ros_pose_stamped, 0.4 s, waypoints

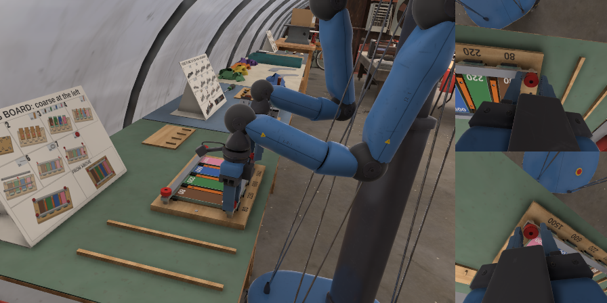R 261 -215 63, 0 0 -100, -25 97 0, 38. L 436 79 63, 0 0 -100, 57 82 0, 38. Base. Camera 713 822 530, -30 -87 -38, -95 29 9
right_pose: {position: {x: 0.2614, y: -0.2152, z: 0.0628}, orientation: {x: -0.125, y: 0.992, z: 0.001, w: 0.001}}
right_gripper: {position: 0.0378}
left_pose: {position: {x: 0.4361, y: 0.0791, z: 0.0634}, orientation: {x: 0.300, y: 0.954, z: 0.002, w: 0.001}}
left_gripper: {position: 0.0381}
base: {forward: 0.0000, left: 0.0000, turn_left: 0.000}

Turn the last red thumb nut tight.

right_pose: {position: {x: 0.2618, y: -0.2148, z: 0.0632}, orientation: {x: -0.121, y: 0.993, z: 0.000, w: 0.000}}
right_gripper: {position: 0.0379}
left_pose: {position: {x: 0.4359, y: 0.0791, z: 0.0625}, orientation: {x: 0.298, y: 0.955, z: 0.002, w: -0.001}}
left_gripper: {position: 0.0221}
